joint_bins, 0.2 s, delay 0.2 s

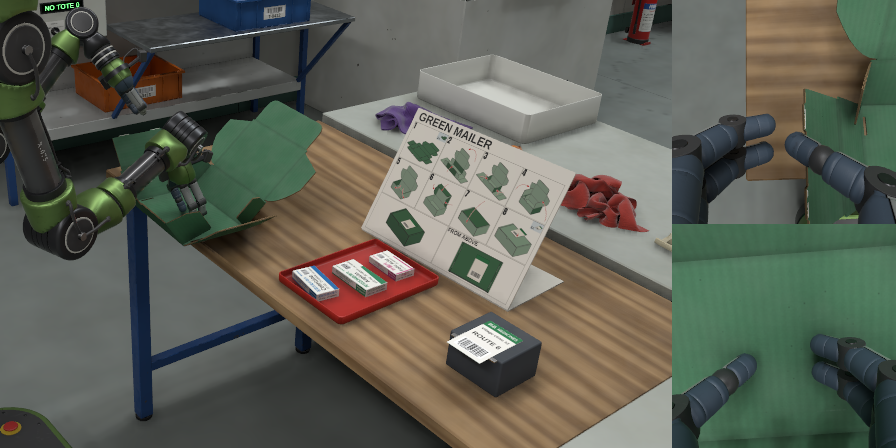R joints -16 8 101 33 -85 108, 544 -35 802, 23 -3 -97, -4 -100 2, 40, tips 0 -29 145, 12 28 146, -12 28 146. L joints 10 13 119 45 -110 83, 580 224 951, 52 1 -85, -15 -98 -10, 7, tips 0 9 138, 12 -15 142, -12 -14 142. Torso joints 564. Base. Camera -458 -1594 1748, 61 65 -46, 75 -65 7

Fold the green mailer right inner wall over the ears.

128 128 128 128 128 128 86 128 128 128 128 128 128 128 128 128 113 148 78 116 132 149 93 128 128 128 128 128 128 128 128 128 128 128 128 128
